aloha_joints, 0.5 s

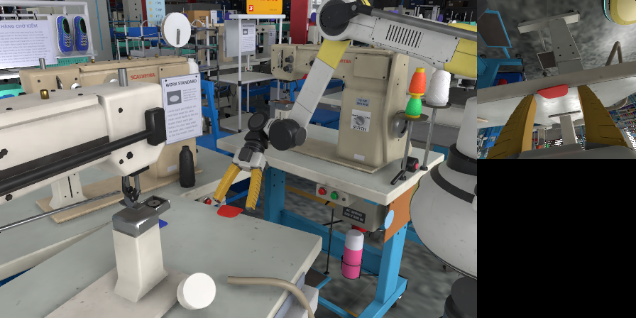R joints 0 78 155 44 101 -101, 592 178 807, -19 68 -71, -96 -27 0, 85. Torso joints 228. Camera -91 836 1308, 66 -66 -36, -71 -71 0
[-0.002, 1.357, 2.708, 0.765, 1.759, -1.767, 0.77, 0.228]

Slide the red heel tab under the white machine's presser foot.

[-0.002, 1.393, 2.699, 0.765, 1.767, -1.771, 0.77, 0.228]
